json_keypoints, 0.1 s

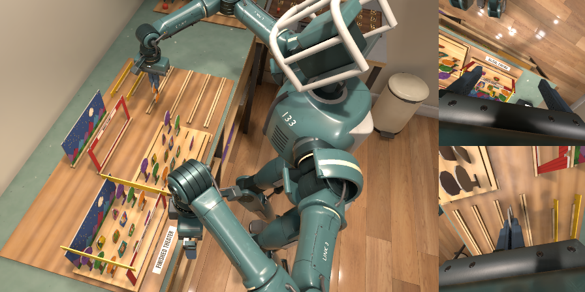R 527 -283 164, 1 0 -100, 97 -25 1, 2. L 350 327 328, 0 0 -100, 0 100 0, 110. Base. Camera 314 617 1046, -2 -58 -81, -100 -1 4
{"right": {"points": [526.3, -282.7, 284.3, 516.4, -280.4, 164.2, 538.0, -286.1, 164.4]}, "left": {"points": [350.1, 327.0, 447.6, 350.0, 391.9, 327.6, 350.1, 261.9, 327.7]}, "base": [0.0, 0.0, 0.000]}

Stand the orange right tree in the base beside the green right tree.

{"right": {"points": [499.5, -252.1, 317.7, 489.8, -249.8, 197.7, 509.5, -254.9, 197.8]}, "left": {"points": [350.0, 326.8, 447.5, 349.9, 391.8, 327.5, 350.1, 261.8, 327.6]}, "base": [-0.2, -0.1, 0.000]}
